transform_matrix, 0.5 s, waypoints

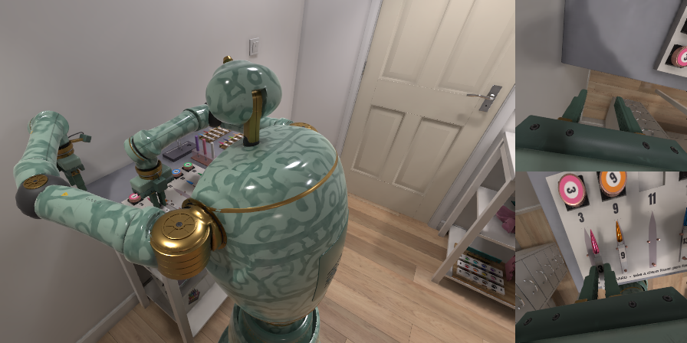R 403 102 61, -1 -1 -100, -1 -100 1, 12. L 667 213 81, 0 0 -100, -100 1 0, 50. Base. Camera -169 420 625, 44 -68 -59, -82 -57 3
right matrix: 1.000 -0.009 -0.013 0.403 -0.010 -1.000 -0.010 0.102 -0.013 0.010 -1.000 0.061; gripper: 0.012
left matrix: -0.012 -1.000 -0.003 0.667 -1.000 0.012 -0.002 0.213 0.002 0.003 -1.000 0.081; gripper: 0.050
base: 0.000 0.000 0.000

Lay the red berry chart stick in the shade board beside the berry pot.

right matrix: 1.000 -0.010 -0.006 0.405 -0.010 -1.000 -0.001 0.115 -0.006 0.002 -1.000 0.041; gripper: 0.000
left matrix: -0.014 -1.000 -0.003 0.667 -1.000 0.014 -0.002 0.213 0.002 0.003 -1.000 0.082
